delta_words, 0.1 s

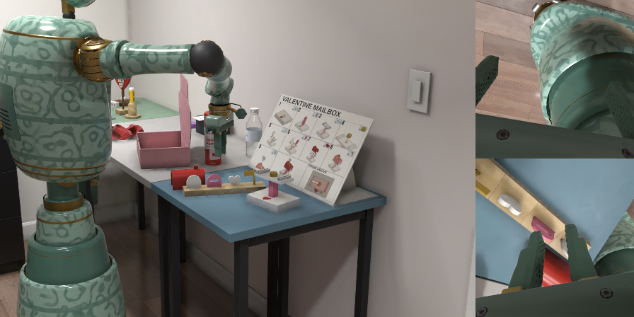R -53 553 1967, 1 100 0, -40 1 -91, 23. L -530 781 2181, 0 100 0, 55 0 -83, 110. Base. Camera 1484, 0 28 96, 100 0 0

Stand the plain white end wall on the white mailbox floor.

R left 35 down 9 away 13 ccw 14 tipleft 1 L right 0 B500500500
